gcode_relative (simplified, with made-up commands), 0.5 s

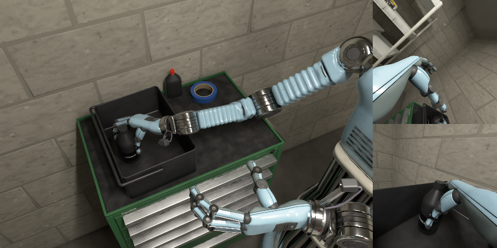R 691 -428 1046, 46 8 -88, 52 -83 19, 74, tips 16 39 128, 25 130 128, 6 129 128, -11 125 122, -28 128 106. L 571 5 1361, 8 -100 2, -100 -8 -4, 108, tips 16 -23 126, 25 -155 127, 7 -155 127, -11 -156 122, -28 -156 103. Camera 754 270 1897, -25 -61 -75, -91 41 -3

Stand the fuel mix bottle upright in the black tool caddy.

T1 G91 G1 X0.0 Y0.1 Z-0.6 A0.0 B0.0 C0.0 S101.1
T1 M100 (thumb) -0.5 -12.0 -1.6
T1 M100 (index) 0.2 15.4 0.1
T1 M100 (middle) 0.0 15.9 -0.4
T1 M100 (ring) 0.0 18.0 0.1
T1 M100 (little) 0.9 16.6 1.1
